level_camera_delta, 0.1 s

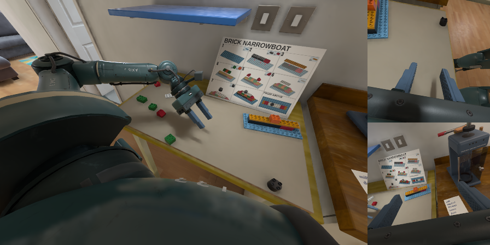R 415 34 -21, 32 38 87, 93 5 -37, 110. L 76 318 307, 63 63 -45, -59 1 -81, 46. Base. Head 41 47. Camera 422, 0 73 68, 100 0 0

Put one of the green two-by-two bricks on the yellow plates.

R500500500 L448501491500508500500 B500500500 E499500
